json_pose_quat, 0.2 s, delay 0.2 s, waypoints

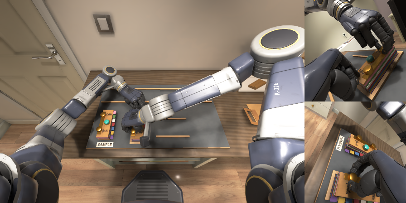R 323 85 956, 0 0 -100, 24 97 0, 16, tips 15 32 124, 24 63 125, 6 62 126, -10 43 56, -22 42 51. L 427 66 946, -36 -36 -86, 49 71 -50, 0, tips 21 -44 81, 17 -50 125, 6 -44 74, -10 -40 66, -22 -39 59. Base. Head 0 54. Camera 107 1 1478, 58 0 -81, 0 -100 0
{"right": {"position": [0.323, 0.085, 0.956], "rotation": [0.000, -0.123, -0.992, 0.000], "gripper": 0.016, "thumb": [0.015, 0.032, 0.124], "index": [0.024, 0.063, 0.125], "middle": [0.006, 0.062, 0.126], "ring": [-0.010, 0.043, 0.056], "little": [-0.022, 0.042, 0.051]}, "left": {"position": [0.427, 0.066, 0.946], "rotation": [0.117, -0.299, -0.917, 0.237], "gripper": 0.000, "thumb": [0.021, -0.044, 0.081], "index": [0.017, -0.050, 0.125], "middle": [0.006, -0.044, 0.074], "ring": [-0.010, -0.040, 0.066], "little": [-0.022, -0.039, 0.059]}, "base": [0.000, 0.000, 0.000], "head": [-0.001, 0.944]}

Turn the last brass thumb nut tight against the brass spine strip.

{"right": {"rotation": [0.001, -0.247, -0.969, 0.001], "gripper": 0.002, "thumb": [0.016, 0.038, 0.122], "index": [0.023, 0.059, 0.124], "middle": [0.006, 0.057, 0.124], "little": [-0.021, 0.041, 0.052]}, "left": {"position": [0.427, 0.066, 0.942], "rotation": [0.119, -0.296, -0.918, 0.235], "thumb": [0.022, -0.044, 0.081], "index": [0.016, -0.054, 0.125], "middle": [0.006, -0.043, 0.074], "ring": [-0.010, -0.040, 0.067], "little": [-0.022, -0.038, 0.060]}, "head": [0.005, 0.944]}
